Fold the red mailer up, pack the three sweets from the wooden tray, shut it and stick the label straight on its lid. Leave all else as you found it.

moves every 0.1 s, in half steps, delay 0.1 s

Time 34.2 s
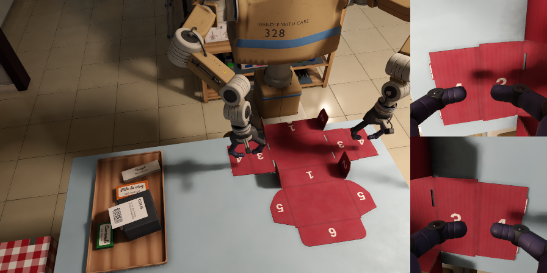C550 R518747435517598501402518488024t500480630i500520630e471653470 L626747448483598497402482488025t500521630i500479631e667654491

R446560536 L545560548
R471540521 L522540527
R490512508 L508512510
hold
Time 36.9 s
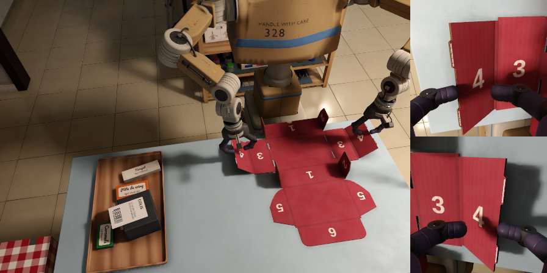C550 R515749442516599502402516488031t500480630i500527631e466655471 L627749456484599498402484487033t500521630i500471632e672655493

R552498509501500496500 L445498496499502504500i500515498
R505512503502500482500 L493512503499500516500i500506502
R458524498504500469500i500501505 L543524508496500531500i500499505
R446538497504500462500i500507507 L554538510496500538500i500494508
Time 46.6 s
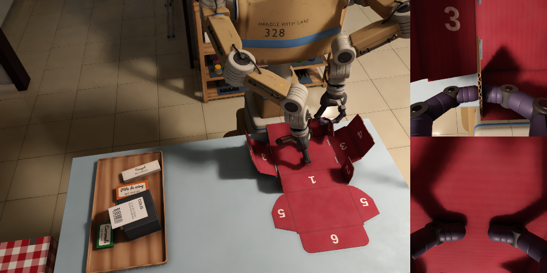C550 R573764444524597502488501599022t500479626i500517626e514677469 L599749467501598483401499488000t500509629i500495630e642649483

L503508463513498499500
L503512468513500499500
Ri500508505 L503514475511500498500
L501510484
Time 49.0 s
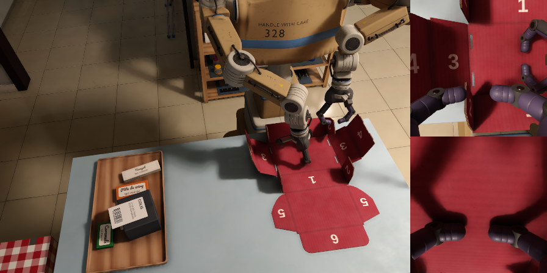C550 R573764444524597502488501599022t500479625i500518625e514677469 L597734452499596472401495489024t500520630i500480630e642640486

L521520398
L531528402494500501500
L537534404494500501500
L537534411
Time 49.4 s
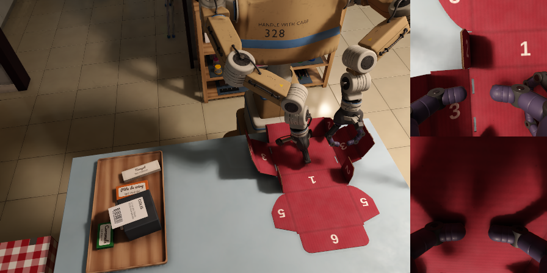C550 R573764444524597502488501599022t500479625i500518625e514677469 L601738430498595469401494489024t500520630i500480630e639646484

L524522444
hold
hold
L501498503497500501500
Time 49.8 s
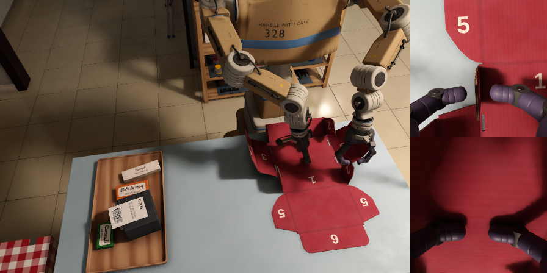C550 R573764444524597502488501599022t500479625i500518625e513677469 L606743417497595468401494490024t500520630i500480630e635653482

hold
hold
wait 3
L499500502
hold
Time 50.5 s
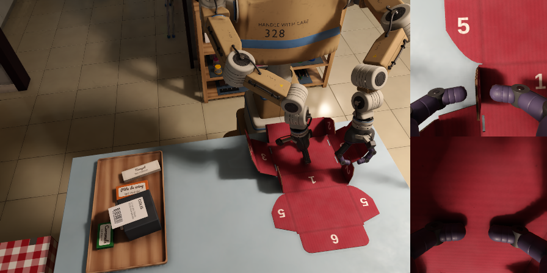C550 R573764444524597502488501599022t500479625i500518625e514677469 L606743417497594467401493490024t500520630i500480630e636653482

hold
hold
L497520498
L496542492500502500500
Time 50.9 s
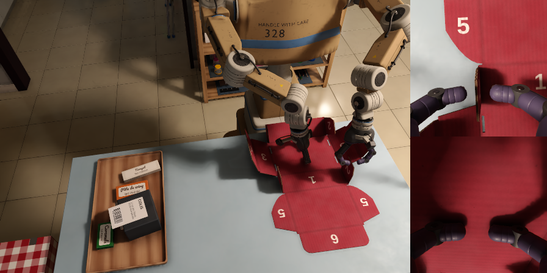C550 R573764444524597502488501599022t500479625i500518626e514677469 L606743417497594467401493490024t500520630i500480630e636654482

L498550489
L497546491
L498528496
hold
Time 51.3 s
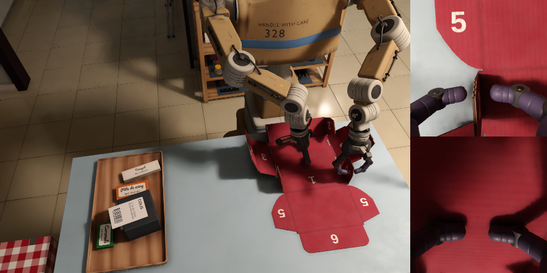C550 R573764444524597502488501599022t500479625i500518625e514677469 L605754415497594467401493491024t500520630i500480630e631662482

hold
L501498503500502500500t500495500i500504500
hold
Lt500496500i500504500
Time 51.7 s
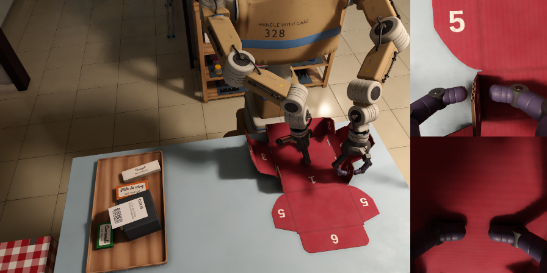C550 R573764444524597502488501599022t500479625i500518625e514677469 L605754414496594467401493492019t500518630i500482630e631663482

Lt500497500i500504500
Li500504500
Lt500497500i500504500
Lt500497500i500504500
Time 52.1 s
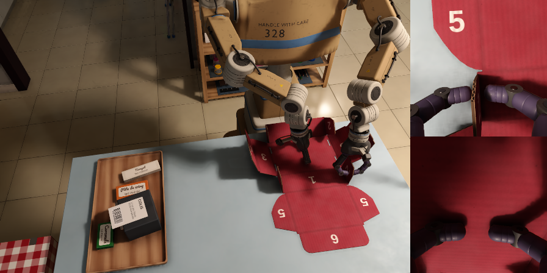C550 R573764444524597502488501599022t500479625i500518626e514677469 L605754414496594467401493492011t500514630i500486630e631663482

Lt500497500i500504500
Lt500497500i500504500
Lt500497500i500505500
Lt500496500i500505500
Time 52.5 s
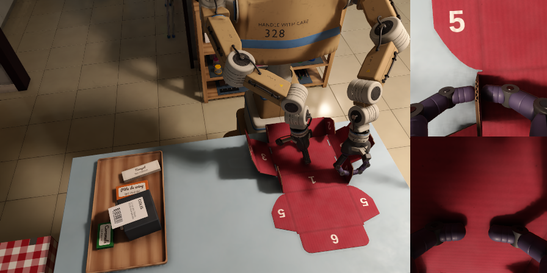C550 R573764444524597502488501599022t500479625i500518626e514677469 L605754414496594467401493492003t500510630i500491630e631663482

Lt500496500i500499500
Lt500499499i500503498
Lt500497496i500509494
Lt500495495i500513492
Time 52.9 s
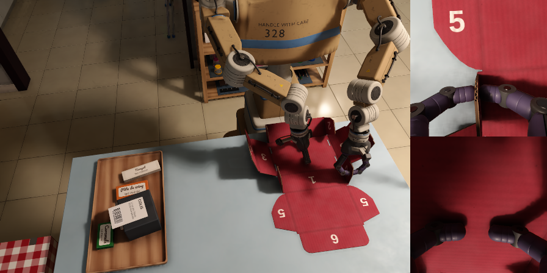C550 R573764444524597502488501599022t500479625i500518625e514677469 L605754414496594467401493492000t500508630i500491631e631663482

Li500511493
Lt500494496i500511494
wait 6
L498492506498500499500
L498486511497498498500
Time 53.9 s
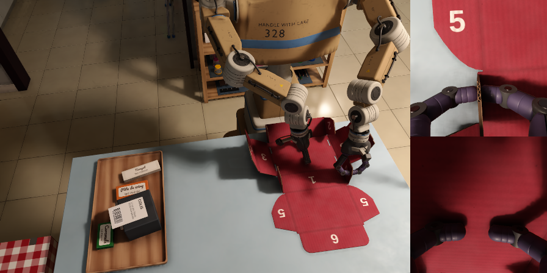C550 R573764444524597502488501599022t500479625i500518625e514677469 L605754414497594467401494492000t500508629i500493630e631663482

L499482516494498498500
L497480522492500497500
L496480527491500496500
L495478533491500496500
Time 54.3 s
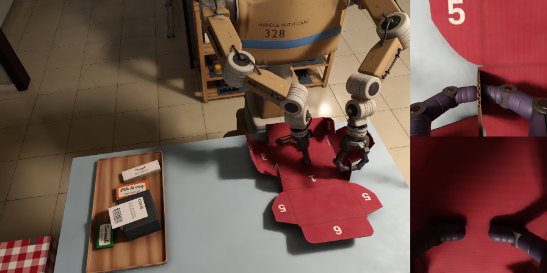C550 R573764444524597502488501599022t500479625i500518626e513677469 L605751417499593462401495491000t500508629i500493630e634659482

L494480537489498495500t500493496i500512493
L493484542488498497500
L494488544488498497500
L494494544489500495500
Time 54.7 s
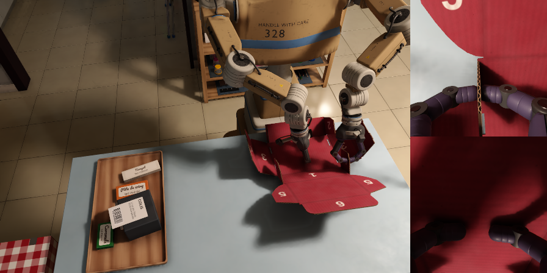C550 R573764444524597502488501599022t500479625i500518626e513677469 L604748424502589454401497490000t500508630i500494631e639655482

L492500543489500495500
L492506543491498496500
L493510542491498496500
L495514540491498496500
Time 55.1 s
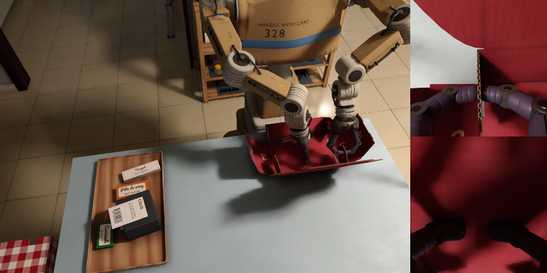C550 R573764445524597502488501599022t500479625i500518626e513677469 L603748432505584447401499489000t500508630i500494631e639653482

L495518535492498494500
R493508507 L494520530492498494500
R488470507502500504500t500493508i500511508 L496514519
R484428506503500507500t500487512i500515511
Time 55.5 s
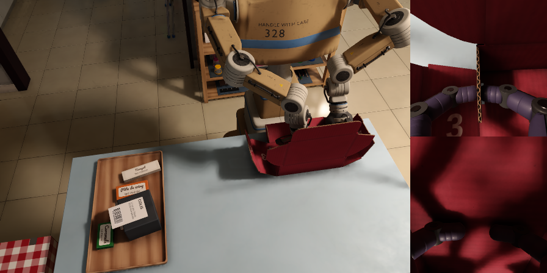C550 R573763445523597502488501599027t500477627i500520628e513677469 L602751437508580441401502488000t500508630i500494631e635656482

R485394504501500506500t500486510i500516511e489428488 L499502504500500500500
R482392505502500508500i500512508e495414497
R470402501502500511500i500507504e498412499
R454422500504500512500e490424500
